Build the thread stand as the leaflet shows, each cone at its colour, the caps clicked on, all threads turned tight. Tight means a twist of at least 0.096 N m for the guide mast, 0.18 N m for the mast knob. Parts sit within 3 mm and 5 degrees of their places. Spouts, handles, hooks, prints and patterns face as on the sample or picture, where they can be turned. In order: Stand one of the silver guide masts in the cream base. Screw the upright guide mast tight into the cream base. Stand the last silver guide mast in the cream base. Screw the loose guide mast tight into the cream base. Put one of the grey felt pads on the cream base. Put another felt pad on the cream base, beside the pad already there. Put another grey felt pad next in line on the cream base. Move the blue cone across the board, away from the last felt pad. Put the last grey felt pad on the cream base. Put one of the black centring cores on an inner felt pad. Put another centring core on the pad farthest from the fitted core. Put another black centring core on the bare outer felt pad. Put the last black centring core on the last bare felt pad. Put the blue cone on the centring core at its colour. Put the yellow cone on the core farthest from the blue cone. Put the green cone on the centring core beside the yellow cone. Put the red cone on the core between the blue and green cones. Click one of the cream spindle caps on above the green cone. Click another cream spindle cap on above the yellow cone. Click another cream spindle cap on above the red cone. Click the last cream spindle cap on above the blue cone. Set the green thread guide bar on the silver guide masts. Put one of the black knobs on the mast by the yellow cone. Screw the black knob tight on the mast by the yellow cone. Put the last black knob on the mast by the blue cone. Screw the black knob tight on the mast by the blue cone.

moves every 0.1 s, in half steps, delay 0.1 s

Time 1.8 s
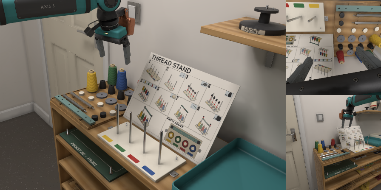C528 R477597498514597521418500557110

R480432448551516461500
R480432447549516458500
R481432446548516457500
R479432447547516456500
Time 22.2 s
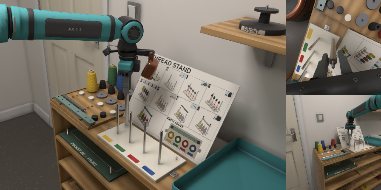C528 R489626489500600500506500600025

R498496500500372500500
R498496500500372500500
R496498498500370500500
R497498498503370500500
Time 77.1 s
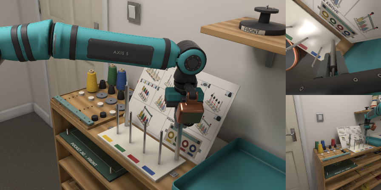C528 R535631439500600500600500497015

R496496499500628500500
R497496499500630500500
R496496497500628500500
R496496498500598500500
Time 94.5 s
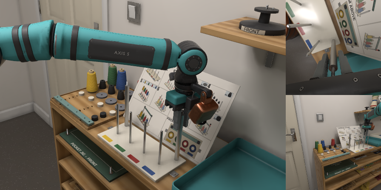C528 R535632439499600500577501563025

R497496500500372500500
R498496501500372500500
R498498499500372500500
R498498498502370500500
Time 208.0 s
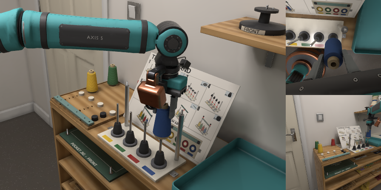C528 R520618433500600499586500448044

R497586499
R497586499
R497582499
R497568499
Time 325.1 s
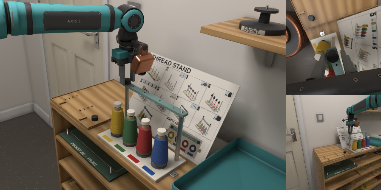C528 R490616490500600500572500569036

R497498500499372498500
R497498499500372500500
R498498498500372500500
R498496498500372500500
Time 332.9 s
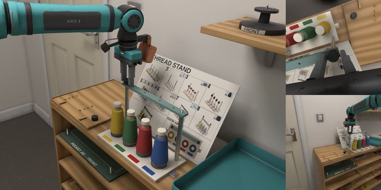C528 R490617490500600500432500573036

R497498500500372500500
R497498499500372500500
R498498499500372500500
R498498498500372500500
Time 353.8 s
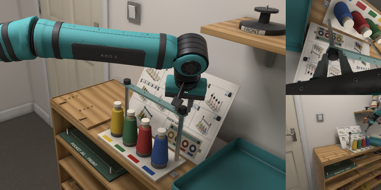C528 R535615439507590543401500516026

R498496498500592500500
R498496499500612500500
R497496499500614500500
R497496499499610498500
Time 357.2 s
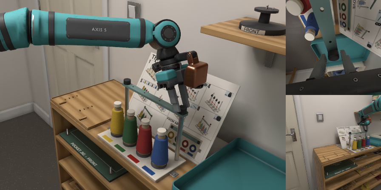C528 R535615439532590472564501577036

R497496500502392499500
R497496499501396497500
R498494499501398498500
R498496500502400498500
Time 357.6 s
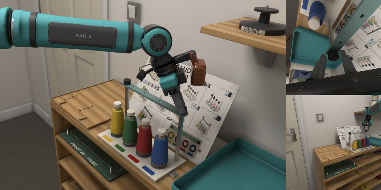C528 R535615439542591498504501600036

R498496500502400498500
R498496500502398498500
R498496499502396501500
R498498499500390500500
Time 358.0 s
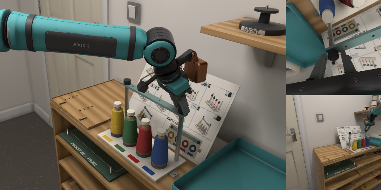C528 R535615440537590523446500584036

R497498500500386500500
R496496498501382499500
R497496499503404501500
R497496497503442501480
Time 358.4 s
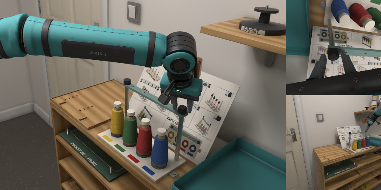C528 R535615440514590541405501532036

R496498499501478502500
R494496499
hold
hold
R498496498500526500500
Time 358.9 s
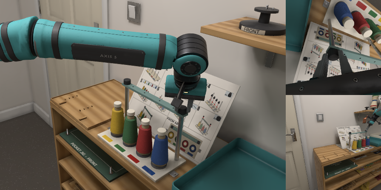C528 R535615439507590543401500516026

R498496498500564500500
R498496498498598500500
R498496499500614500500
R497496499500614500500
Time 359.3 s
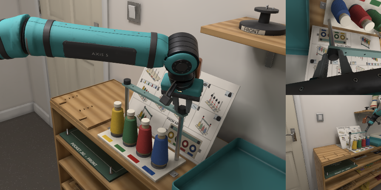C528 R535615439519590539410500544026

R497496500502610499500
R497496500500604500500
R497496501500602500500
R496496498500600500500
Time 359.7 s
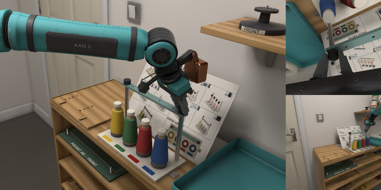C528 R535615439539590518457500590026

R496496499501602498500
R498496500500602498500
R498496500500604500500
R498496500500606500500
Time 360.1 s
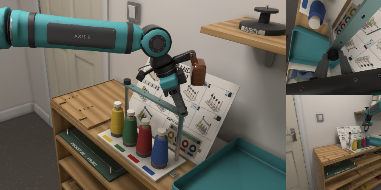C528 R535615439542590493517500599026

R497496499500612500500
R497496499500616500500
R497496500500620500500
R497496500499622501500
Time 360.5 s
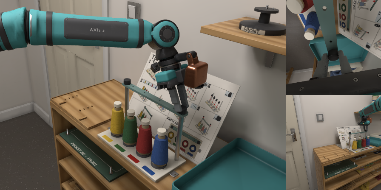C528 R535615439529590469574500567026

R497496501497610501500
R498496499500574500500
hold
R496496500
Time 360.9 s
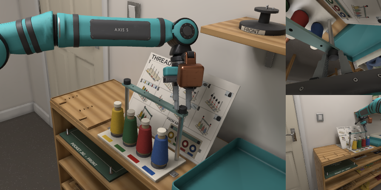C528 R535615439504590457600500509026

hold
R498496500500500500500
R498496500500500500510
hold
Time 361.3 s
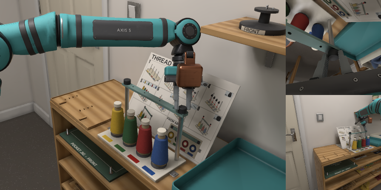C528 R535615439502590457600500505026

hold
hold
R498498500500488500500
R496498500500452500500
R496496500500414500500
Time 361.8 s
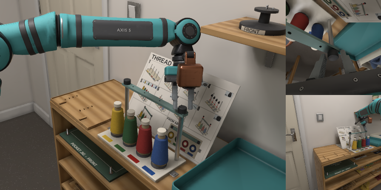C528 R535615439504590457600500509036

R494494499500388500500
R496494499501380498500
R498496499501380498500
R498496499501382498500
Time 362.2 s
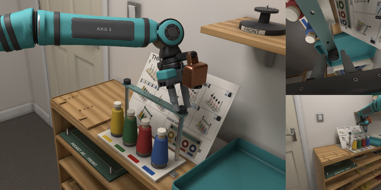C528 R535615439528590468574501567036

R497496500501388499500
R497496499502394499500
R497496499501398497500
R498496499501398498500
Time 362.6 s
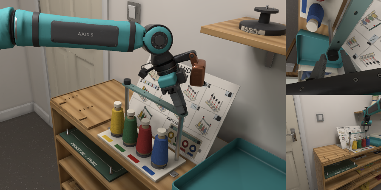C528 R535615439542591492517501599036

R498496498502398498500
R498496500502398498500
R498496500502398500500
R498496499502396501500
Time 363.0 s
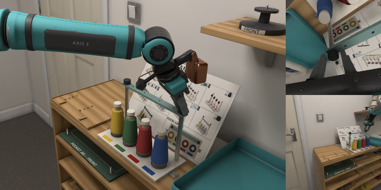C528 R535615439539590518457500590036

R498498499500390500500
R497496500501384498500
R496498498501384499500
R496496498503412501500
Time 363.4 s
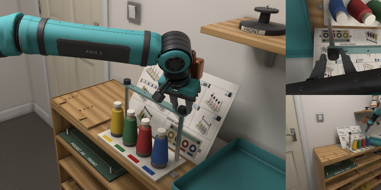C528 R535615440520590538410501544036

R497498499501450502480
R496496501
hold
hold
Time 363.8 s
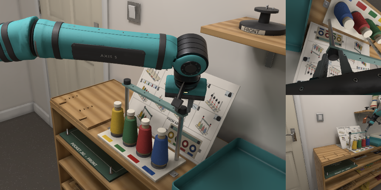C528 R535615439507590543401500515026

R496496499500504500500
R498496500500534500500
R498496500500574500500
R498496500500604500500
R497496499500614500500
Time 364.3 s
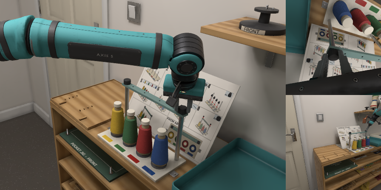C528 R535615439514590541405500532026

R497496499502612499500
R497496500502608499500
R497496500501604499500
R497496501501602498500
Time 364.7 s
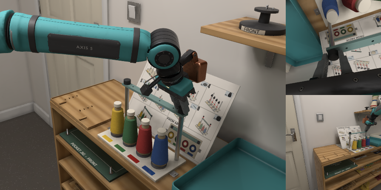C528 R535615439536590523446500584026

R498496499500602500500
R498496499500602500500
R498496500500600500500
R498496500500602498500
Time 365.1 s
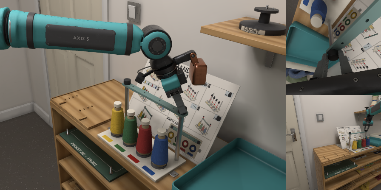C528 R535615439543590498505500600026

R498496498500608500500
R497496499498614501500
R497496499498618501500
R497496500497620500500
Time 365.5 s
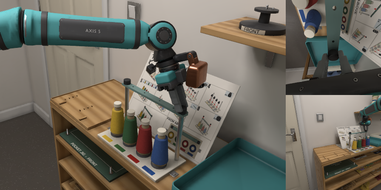C528 R535615439533591473564500577026

R498496499498622499500
R498496499498604499500
R498496499500566500500
hold
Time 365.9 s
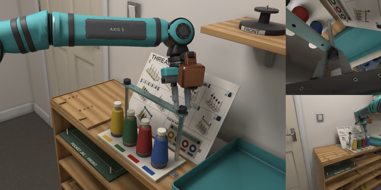C528 R535615439508590457598500517026

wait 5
R496494500
hold
hold
R496494500500500500510
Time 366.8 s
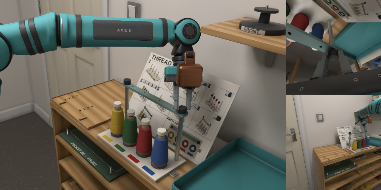C528 R535615439502590457600500505026

hold
hold
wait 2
R498498500
R498500500500482500500
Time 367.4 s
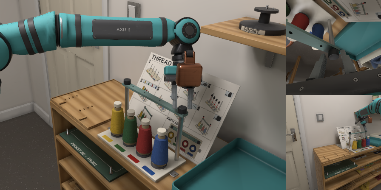C528 R535615439502590457600500505036

R498498500500444500500
R496496500500406500500
R496494499500386500500
R496496499501380498500
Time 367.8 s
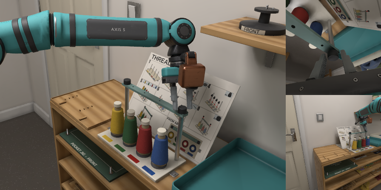C528 R535615440513590459595500531036

R498496499501382498500
R497496497501384498500
R497496500502390499500
R497496499501394497500
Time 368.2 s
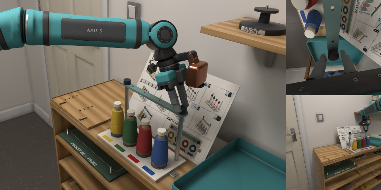C528 R535615439536591478552501586036

R498496501501398497500
R498496498502398498500
R498496498502400498500
R498496498502398498500
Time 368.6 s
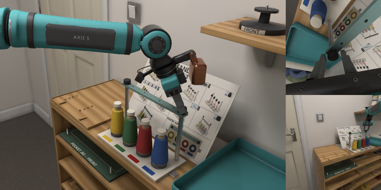C528 R535615440543590503491500600036

R498496500502398500500
R498496499500394500500
R498498499500388500500
R497496500501384498500
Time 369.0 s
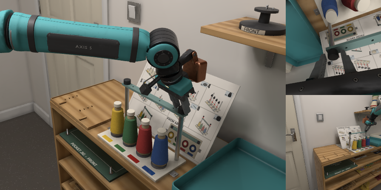C528 R535615440532590528435500576036

R497498500503386500500
R497498499501420502500
R496496499501458502480
hold
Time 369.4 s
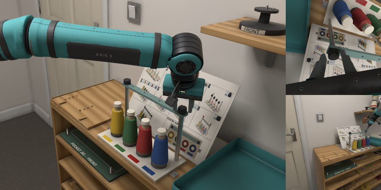C528 R535615439510590543402501521036

hold
hold
R498496498500506500500
R498496498500540500500
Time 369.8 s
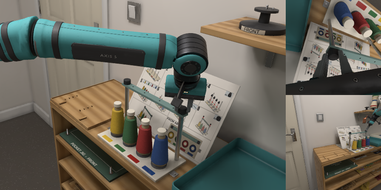C528 R535615440507590543401500516026

R496496499500580500500
R496496499500608500500
R496496500500616500500
R497496499500612500500
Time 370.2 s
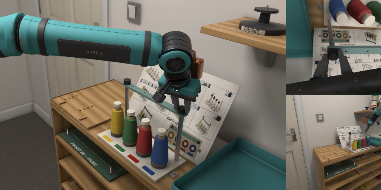C528 R535615440525590535419500558026

R497496500500606500500
R496496499501602498500
R496496500501602498500
R496496500501602498500
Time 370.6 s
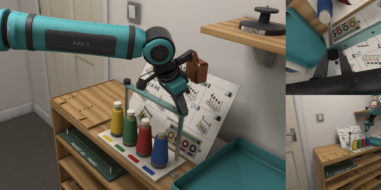C528 R535615439541590513470500595026

R496496499500602500500
R496496500500600500500
R496496500500604500500
R496496501500610500500
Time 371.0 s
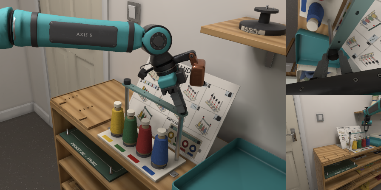C528 R535615439541590487530500595026

R496496501500616500500
R496496500500618500500
R497496500500620500500
R497496500500622500500
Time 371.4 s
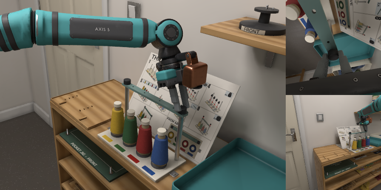C528 R535615439524590464584500555026

R497496501500598500500
R497496501500558500500
hold
hold
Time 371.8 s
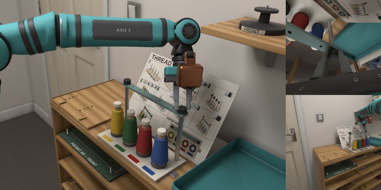C528 R535615439502590457600500506026

hold
R498498500
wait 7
R498498500500500500510
hold
hold
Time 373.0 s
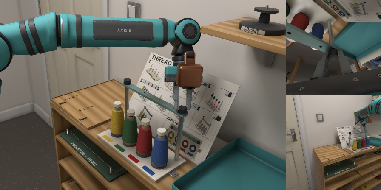C528 R535615439502590457600500505031

R496496498
hold
R496496500500470500500
R496496502500432500500
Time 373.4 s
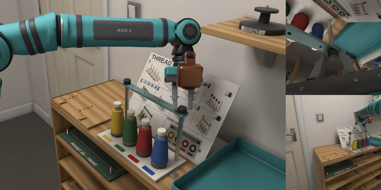C528 R535615439502590457600500505036

R496494502500398500500
R494492501500382498500
R498494499501380498500
R497496498501380498500
